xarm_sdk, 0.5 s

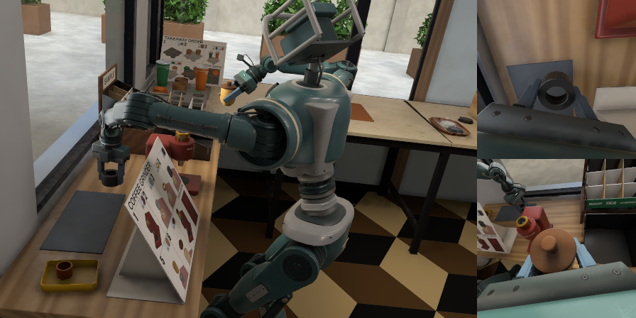R 431 -243 306, 54 54 -64, 70 -71 0, 57. L 579 199 81, 1 -1 -100, -98 -21 -1, 59. Base. Camera -373 1207 794, 40 -82 -41, -87 -48 11
right.set_servo_cartesian([430.7, -243.3, 306.2, 179.7, -49.9, 45.0])
right.set_gripper_position(438)
left.set_servo_cartesian([578.6, 199.1, 80.7, -179.6, -0.7, -77.6])
left.set_gripper_position(456)
base.move(0.0, 0.0, 0.0)

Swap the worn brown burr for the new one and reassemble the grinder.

right.set_servo_cartesian([430.6, -243.6, 306.5, 179.7, -49.9, 45.0])
right.set_gripper_position(321)
left.set_servo_cartesian([561.0, 150.6, 190.9, -179.8, -0.4, -75.3])
left.set_gripper_position(345)
base.move(0.0, -0.1, 0.0)
